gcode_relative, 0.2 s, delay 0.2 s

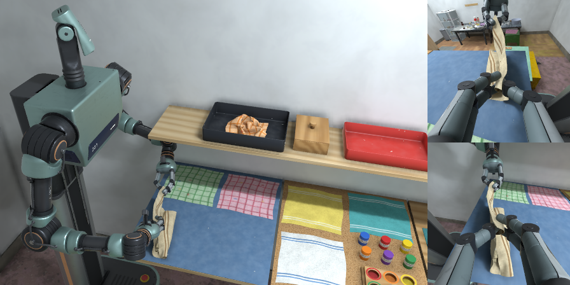R 328 -80 922, -7 90 -44, 98 14 14, 0, tips 0 -3 145, 12 3 147, -12 3 147. L 284 124 887, 18 -88 -44, -98 -13 -14, 0, tips 0 4 145, 12 -4 147, -12 -2 147. Base. Camera 754 -1015 1975, -18 80 -56, 97 23 2

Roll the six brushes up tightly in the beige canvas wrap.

T1 G91 G1 X12.0 Y2.5 Z-2.2 A-0.9 B3.1 C0.0 S0.0
T2 G91 G1 X8.2 Y2.3 Z-0.7 A0.0 B3.3 C-0.2 S0.0
